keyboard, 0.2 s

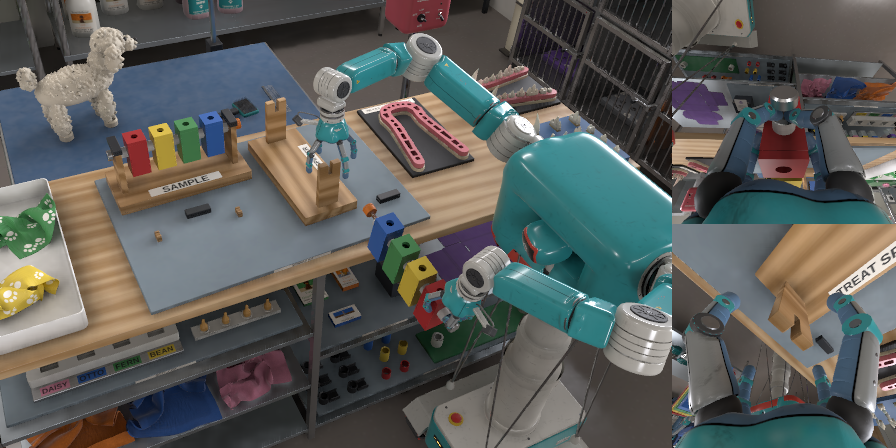R 49 1065 1353, 4 100 -8, 86 1 52, 115, tips 0 -65 123, 64 0 124, 0 63 124, -64 0 124. L 301 1122 917, -16 96 25, -27 20 -94, 36, tips 0 9 121, 10 0 123, 0 -40 123, -40 0 122. Base. Camera 1256, 4 69 73, 100 -6 0

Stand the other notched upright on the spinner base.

R> d19 r24 s33 i1 q4 j1 x6 thumb 0 2 0 index -3 0 1 middle 0 -4 1 ring 5 0 1 L> w1 x15
